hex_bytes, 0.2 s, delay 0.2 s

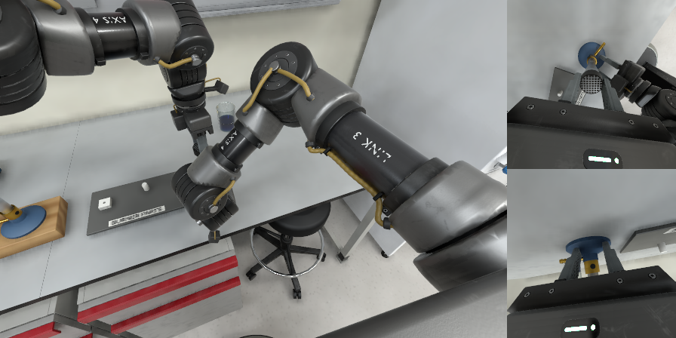R -130 550 402, -25 70 67, -93 0 -36, 40. L -135 391 439, 0 100 1, 49 1 -87, 38. Camera 575, 0 73 68, 100 0 0

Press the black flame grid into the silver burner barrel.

800800800800800800A1F7FC80086E800800800FFF
